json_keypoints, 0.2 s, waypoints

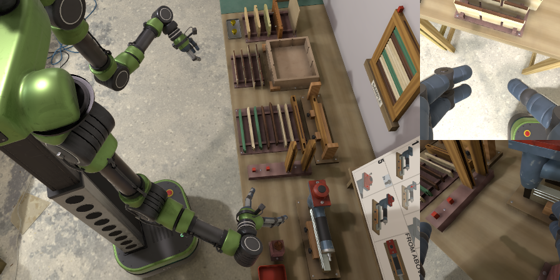R 515 -348 186, 74 37 -56, 41 -91 -6, 126, tips 0 -75 146, 12 74 147, -12 74 147. L 499 421 213, 50 1 -87, -5 -100 -4, 39, tips 0 28 146, 12 -28 147, -12 -28 147. Base. Camera 267 -689 1395, 10 48 -87, 94 -33 -7
{"right": {"points": [426.5, -391.4, 253.7, 485.8, -281.0, 190.2, 545.2, -414.2, 182.0], "thumb": [0.0, -74.8, 145.6], "index": [11.5, 73.6, 146.7], "middle": [-11.5, 73.6, 146.7]}, "left": {"points": [439.3, 419.2, 317.0, 498.0, 391.3, 211.9, 500.8, 450.0, 214.4], "thumb": [0.0, 28.3, 145.8], "index": [11.5, -27.6, 146.8], "middle": [-11.5, -27.6, 146.8]}, "base": [0.0, 0.0, 0.000]}

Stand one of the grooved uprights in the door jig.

{"right": {"points": [426.6, -390.8, 254.0, 485.9, -280.3, 190.6, 545.4, -413.5, 182.5]}, "left": {"points": [462.5, 370.8, 334.8, 517.8, 352.3, 227.4, 521.4, 398.8, 231.4], "thumb": [0.0, 25.1, 145.2], "index": [11.5, -23.8, 146.7], "middle": [-11.5, -23.8, 146.7]}}
